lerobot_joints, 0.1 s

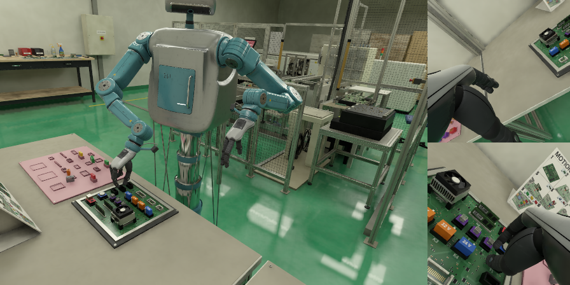R joints 51 9 -101 81 10 -77 105, 426 -11 59, 6 -1 -100, 98 -18 6, 5, tips 15 33 124, 15 63 125, 6 45 63. L joints -44 37 33 144 41 -67 14, 256 376 229, 0 0 -100, -100 0 0, 96, tips 15 12 123, 21 -106 124, 4 -106 125. Torso joints 505. Base. Camera 1015 738 622, -80 -47 -38, -52 85 6
{"right_j1.pos": 51.1, "right_j2.pos": 8.7, "right_j3.pos": -100.6, "right_j4.pos": 80.6, "right_j5.pos": 9.6, "right_j6.pos": -76.8, "right_j7.pos": 105.3, "right_grip.pos": 6, "right_thumb_x.pos": 14.7, "right_thumb_y.pos": 33.3, "right_thumb_z.pos": 123.8, "right_index_x.pos": 15.2, "right_index_y.pos": 62.8, "right_index_z.pos": 125.4, "right_middle_x.pos": 6.4, "right_middle_y.pos": 44.8, "right_middle_z.pos": 62.8, "left_j1.pos": -44.5, "left_j2.pos": 37.1, "left_j3.pos": 33.0, "left_j4.pos": 143.6, "left_j5.pos": 41.1, "left_j6.pos": -67.1, "left_j7.pos": 14.2, "left_grip.pos": 100, "left_thumb_x.pos": 15.1, "left_thumb_y.pos": 12.0, "left_thumb_z.pos": 123.1, "left_index_x.pos": 21.2, "left_index_y.pos": -105.6, "left_index_z.pos": 124.2, "left_middle_x.pos": 4.1, "left_middle_y.pos": -106.2, "left_middle_z.pos": 125.3, "t1.pos": 505.2, "forward.pos": 0.0, "left.pos": 0.0, "turn_left.pos": 0.0}

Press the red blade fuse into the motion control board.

{"right_j1.pos": 52.5, "right_j2.pos": 17.5, "right_j3.pos": -101.7, "right_j4.pos": 89.0, "right_j5.pos": 9.5, "right_j6.pos": -76.6, "right_j7.pos": 106.5, "right_grip.pos": 9, "right_thumb_x.pos": 14.8, "right_thumb_y.pos": 29.9, "right_thumb_z.pos": 123.8, "right_index_x.pos": 14.8, "right_index_y.pos": 63.8, "right_index_z.pos": 125.4, "right_middle_x.pos": 6.4, "right_middle_y.pos": 44.8, "right_middle_z.pos": 67.8, "left_j1.pos": -44.5, "left_j2.pos": 37.1, "left_j3.pos": 33.0, "left_j4.pos": 143.6, "left_j5.pos": 41.1, "left_j6.pos": -67.1, "left_j7.pos": 14.2, "left_grip.pos": 100, "left_thumb_x.pos": 15.1, "left_thumb_y.pos": 12.0, "left_thumb_z.pos": 123.1, "left_index_x.pos": 21.2, "left_index_y.pos": -105.6, "left_index_z.pos": 124.2, "left_middle_x.pos": 4.1, "left_middle_y.pos": -106.2, "left_middle_z.pos": 125.3, "t1.pos": 504.9, "forward.pos": 0.0, "left.pos": 0.1, "turn_left.pos": 0.0}
